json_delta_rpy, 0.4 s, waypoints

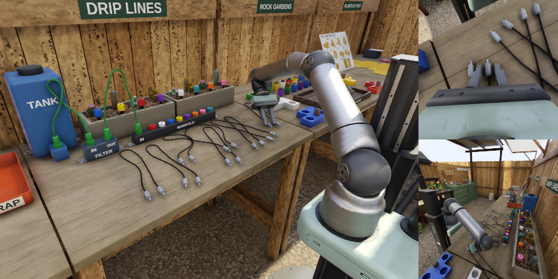R -192 -460 16, 28 62 -73, 91 -42 0, 28. Camera 695 148 495, -58 -66 -48, -75 66 2

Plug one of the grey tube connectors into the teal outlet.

{"arm": {"grip": 0.00}}
